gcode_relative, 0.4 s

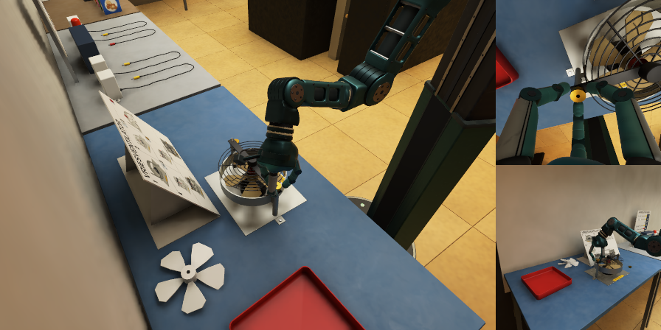R 469 238 134, -1 0 -100, -34 -94 1, 31, tips 0 -24 153, 21 12 153, -20 12 153. Base. Camera 546 717 717, -1 -69 -72, -100 5 -4

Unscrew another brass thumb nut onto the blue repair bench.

G91 G1 X-0.1 Y0.2 Z0.7 A0.2 B-0.1 C-22.3 S6.8
M100 (thumb) 0.0 1.3 -0.9
M100 (index) -2.6 -1.9 -1.7
M100 (middle) 2.4 -0.8 -1.6
